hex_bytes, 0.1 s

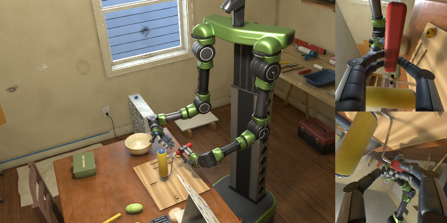R -96 1247 1681, 59 42 -69, 47 52 71, 41, tips 0 -30 145, 12 28 147, -12 29 147. L -24 1272 1647, -68 -3 73, -2 100 2, 23, tips 0 20 144, 12 -20 146, -12 -20 146. Base. Camera 2166, -4 51 86, 100 8 0

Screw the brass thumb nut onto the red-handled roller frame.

7F988E81B7048D8756AA5800800800800800800800800800800800800800800800EDD800800800800800800800800800800800800
